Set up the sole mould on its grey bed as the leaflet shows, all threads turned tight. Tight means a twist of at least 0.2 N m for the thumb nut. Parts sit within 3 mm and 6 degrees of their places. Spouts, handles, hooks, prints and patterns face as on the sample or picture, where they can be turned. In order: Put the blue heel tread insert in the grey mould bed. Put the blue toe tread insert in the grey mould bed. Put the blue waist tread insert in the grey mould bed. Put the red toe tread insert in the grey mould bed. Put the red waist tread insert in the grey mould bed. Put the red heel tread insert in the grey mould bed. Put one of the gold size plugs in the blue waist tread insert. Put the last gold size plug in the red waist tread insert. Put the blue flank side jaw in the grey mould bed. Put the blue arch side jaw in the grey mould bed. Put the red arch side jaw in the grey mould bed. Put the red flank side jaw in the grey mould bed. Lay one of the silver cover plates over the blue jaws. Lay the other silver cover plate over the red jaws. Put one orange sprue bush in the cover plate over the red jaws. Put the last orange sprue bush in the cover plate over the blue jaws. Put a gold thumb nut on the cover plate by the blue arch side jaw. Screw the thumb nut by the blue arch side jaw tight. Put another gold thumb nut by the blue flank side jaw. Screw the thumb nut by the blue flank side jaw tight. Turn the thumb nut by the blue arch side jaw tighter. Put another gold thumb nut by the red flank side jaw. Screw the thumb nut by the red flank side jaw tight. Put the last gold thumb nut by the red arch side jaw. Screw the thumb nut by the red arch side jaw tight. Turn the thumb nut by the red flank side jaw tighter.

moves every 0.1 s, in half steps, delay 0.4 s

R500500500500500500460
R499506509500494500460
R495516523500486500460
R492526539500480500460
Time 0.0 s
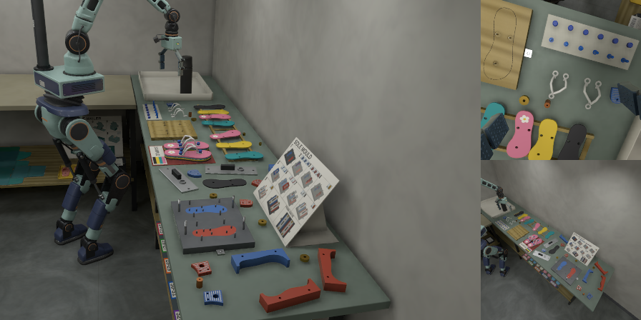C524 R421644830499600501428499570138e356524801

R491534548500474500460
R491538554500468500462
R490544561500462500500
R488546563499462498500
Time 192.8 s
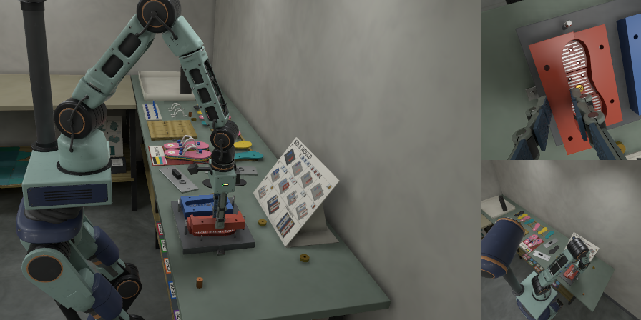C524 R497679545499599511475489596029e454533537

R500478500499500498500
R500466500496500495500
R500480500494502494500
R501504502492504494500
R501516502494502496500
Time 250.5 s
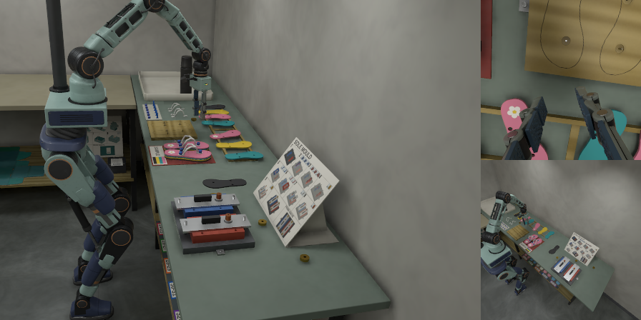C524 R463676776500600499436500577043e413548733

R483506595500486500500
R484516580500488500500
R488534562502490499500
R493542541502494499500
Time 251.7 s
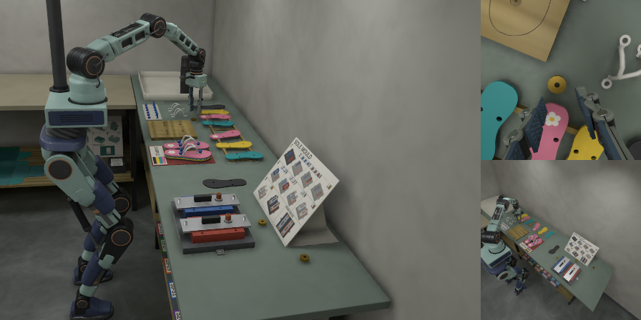C524 R455687821500600500420500560043e411577757

R493520481
R498532494
R499538498
R500530500
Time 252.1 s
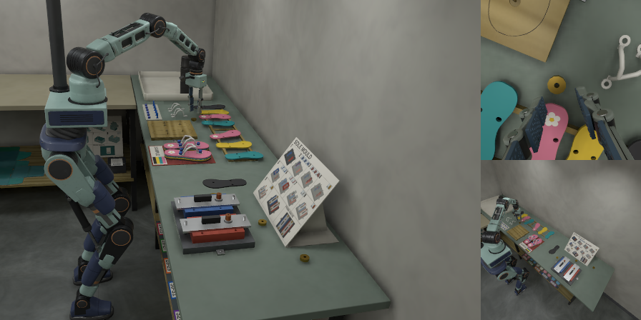C524 R454687821500600500420500560043e411575756

R500522500
R500516500
R500510500
hold
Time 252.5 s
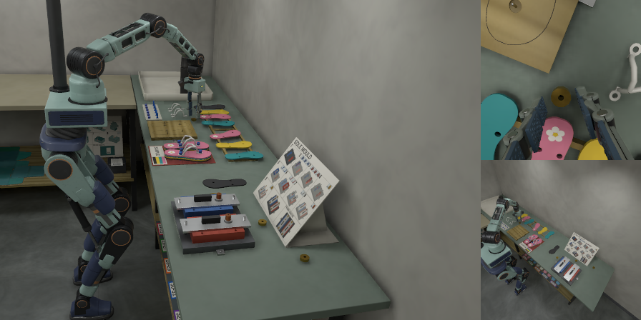C524 R453693818500600500420500560043e412577756

R500500500
R500498500500500500474
R500500500
hold
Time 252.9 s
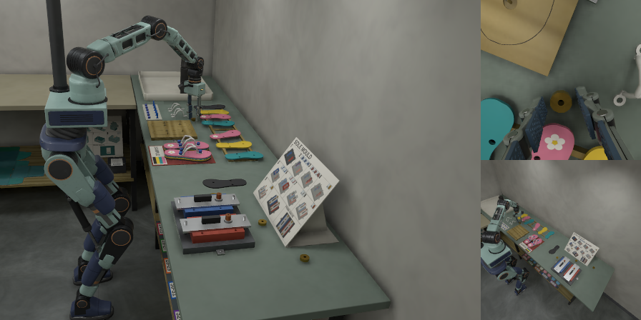C524 R453697818500600500420500560043e412579757

hold
hold
hold
hold
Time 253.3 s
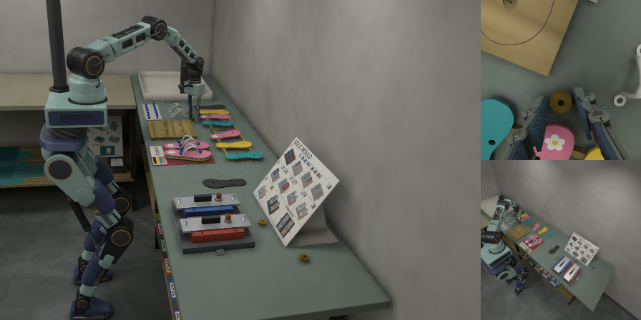C524 R453697818500600500420500560031e412579757

hold
R500482500500498500500
R500462500500496500500
R500446500500490500500
R500442500500484500500
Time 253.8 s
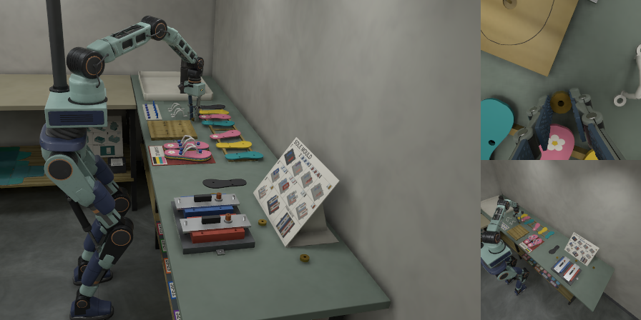C524 R453697818500600500420500560026e412579757

R502444499500480500500
R501448497498480501500
R500458500498484501500
R499466503500488500500
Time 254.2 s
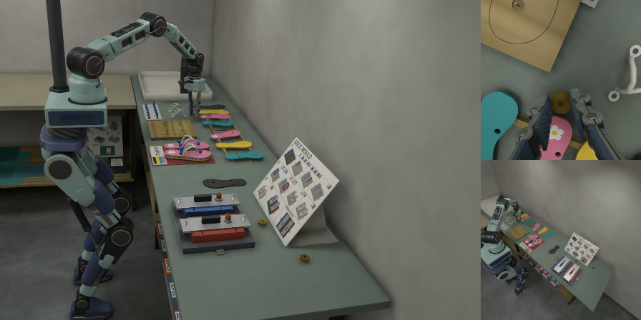C524 R453690818500600500418500557026e412574755

R500482500500492500500
hold
hold
hold
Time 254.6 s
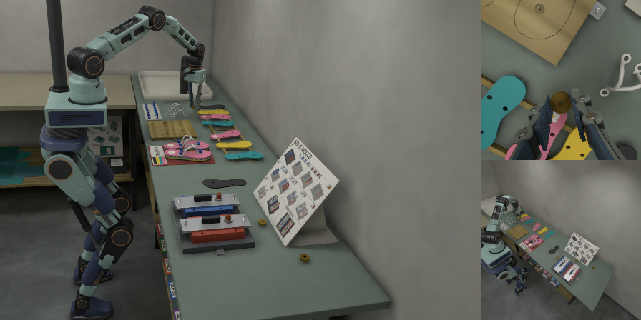C524 R453679818500600500411500545026e411568753

hold
B500499500
B500497500
B500494500
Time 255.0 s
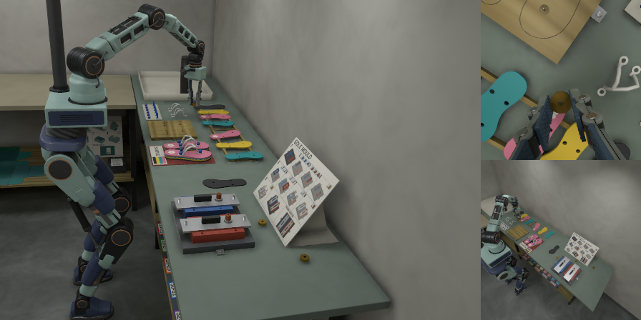C524 R453676818500600500409500542026e411567752

B500492500
B499490500
B499488500
B500485500
B500484500
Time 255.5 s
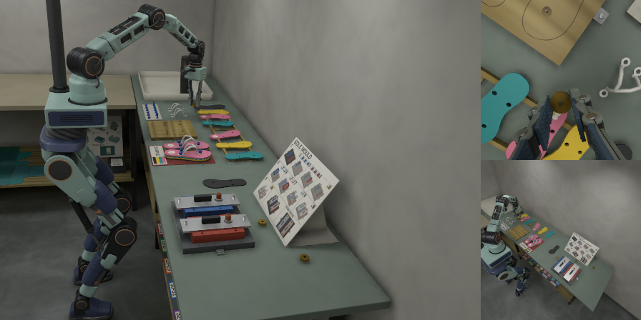C524 R454676816500600500409500542026e411567751

B499482500
B499479500
B499477500
B499476500
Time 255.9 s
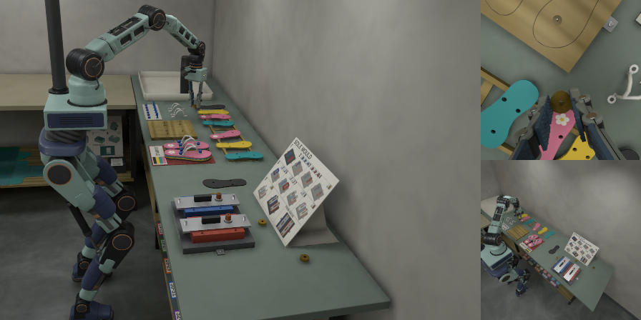C524 R455676811500600500409500542026e412567746

B499474500
B499472500
B499471500
B499469500
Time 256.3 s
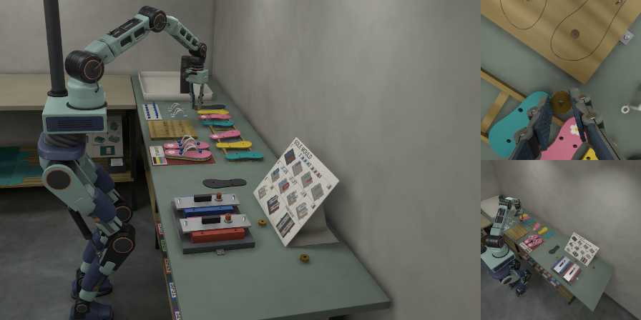C524 R457676802500600500409500542026e414567737

B499468500
B499467499
B499465499
B499464500
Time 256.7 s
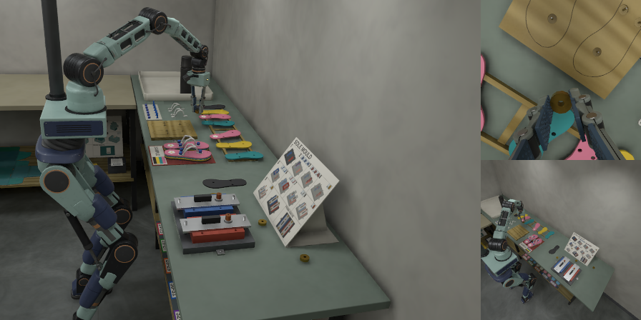C524 R460676790500600500409500542026e417567725

B499463500
B498463500
B498461500
B499461500
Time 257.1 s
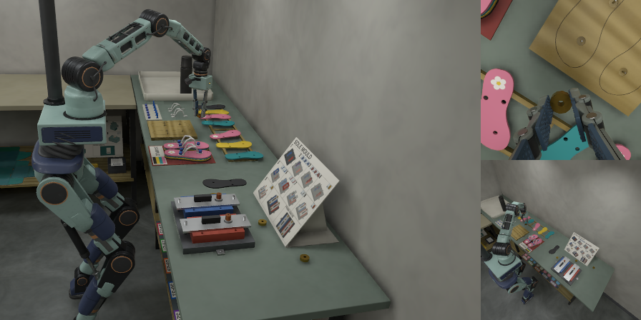C524 R464676775500600500409500542026e421567711

B499461500
B499460500
B498459500
R500498500 B498459500
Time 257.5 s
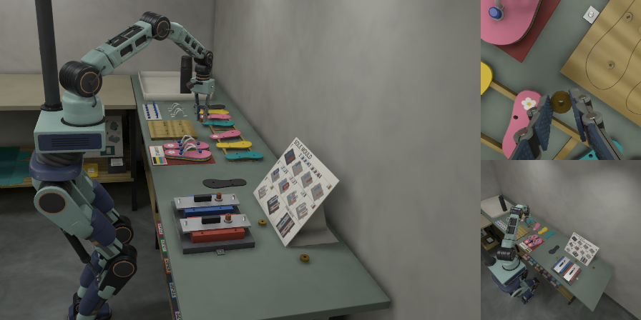C524 R467676759500600500409500542026e424567695

B498460500
B499461500
B499461499
B499461499
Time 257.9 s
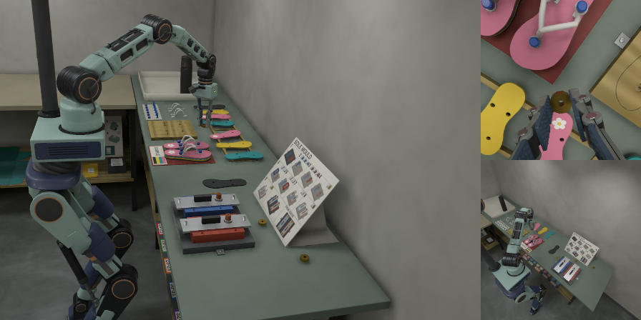C524 R472676742500600500409500542026e428567678

B499460500
B499462500
B498463500
B498464500
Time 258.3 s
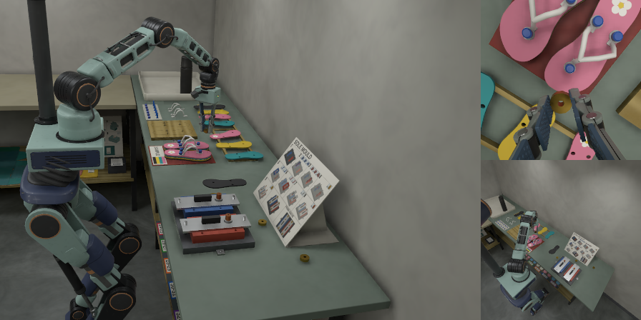C524 R476676725500600500409500542026e432567661

B499464500
B499466500
B499467500
B499468500
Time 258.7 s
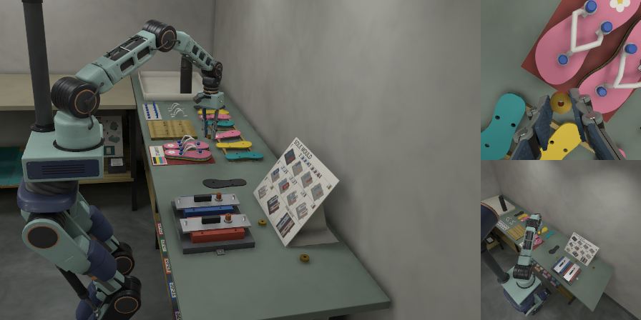C524 R479676708500600500409500542026e436567645

B499470500
B499471500
B499473500
B499475500
